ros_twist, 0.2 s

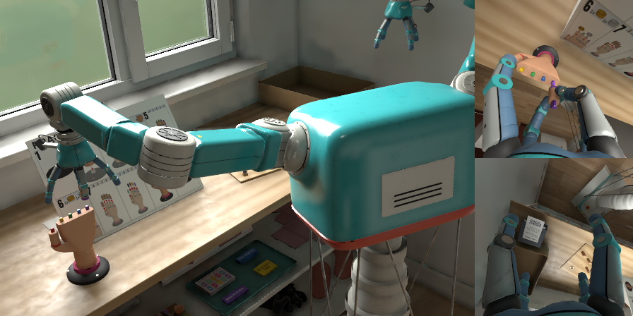R 437 -324 328, 0 0 -100, 0 100 0, 126, tips 0 -73 123, 72 0 123, 0 72 123, -72 0 123. L 159 691 210, 1 0 -100, 100 8 1, 10, tips 0 11 122, 75 0 122, 0 -12 122, -76 0 122. Base. Camera -935 692 797, 84 -28 -46, -35 -93 -7

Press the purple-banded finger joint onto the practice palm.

right_twist: {linear: {x: 0.000, y: 0.000, z: 0.000}, angular: {x: 0.00, y: 0.00, z: 0.00}}
right_gripper: {position: 0.126}
right_thumb: {thumb_x: 0.000, thumb_y: 0.000, thumb_z: 0.000}
right_index: {index_x: 0.000, index_y: 0.000, index_z: 0.000}
right_middle: {middle_x: 0.000, middle_y: 0.000, middle_z: 0.000}
right_ring: {ring_x: 0.000, ring_y: 0.000, ring_z: 0.000}
left_twist: {linear: {x: -0.004, y: 0.002, z: -0.044}, angular: {x: 0.00, y: 0.00, z: 0.00}}
left_gripper: {position: 0.000}
left_thumb: {thumb_x: 0.000, thumb_y: 0.000, thumb_z: 0.000}
left_index: {index_x: 0.000, index_y: 0.000, index_z: 0.000}
left_middle: {middle_x: 0.000, middle_y: 0.000, middle_z: 0.000}
left_ring: {ring_x: 0.000, ring_y: 0.000, ring_z: 0.000}
cmd_vel: {linear: {x: 0.000, y: 0.000}, angular: {z: 0.00}}
